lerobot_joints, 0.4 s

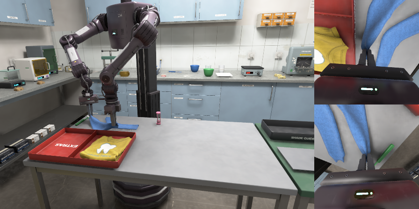R joints 64 15 -113 81 -56 -21 89, 381 -42 60, 0 0 -100, 91 -41 0, 4. L joints 70 39 -121 93 -46 -18 82, 379 202 60, 0 0 -100, -86 -51 0, 4. Torso joints 930. Base. Camera 975 1063 509, -71 -63 -32, -66 75 -2
{"right_j1.pos": 63.9, "right_j2.pos": 15.2, "right_j3.pos": -112.9, "right_j4.pos": 81.0, "right_j5.pos": -56.0, "right_j6.pos": -20.6, "right_j7.pos": 89.1, "right_grip.pos": 4, "left_j1.pos": 69.6, "left_j2.pos": 39.1, "left_j3.pos": -121.2, "left_j4.pos": 92.8, "left_j5.pos": -46.1, "left_j6.pos": -17.9, "left_j7.pos": 81.8, "left_grip.pos": 4, "t1.pos": 930.4, "forward.pos": 0.0, "left.pos": 0.0, "turn_left.pos": 0.0}

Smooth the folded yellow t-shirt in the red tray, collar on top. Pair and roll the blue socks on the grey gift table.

{"right_j1.pos": 66.4, "right_j2.pos": 16.4, "right_j3.pos": -112.4, "right_j4.pos": 85.7, "right_j5.pos": -58.7, "right_j6.pos": -20.7, "right_j7.pos": 92.6, "right_grip.pos": 6, "left_j1.pos": 71.9, "left_j2.pos": 41.8, "left_j3.pos": -120.4, "left_j4.pos": 97.5, "left_j5.pos": -48.9, "left_j6.pos": -18.7, "left_j7.pos": 83.2, "left_grip.pos": 5, "t1.pos": 930.6, "forward.pos": 0.0, "left.pos": -0.1, "turn_left.pos": 0.0}
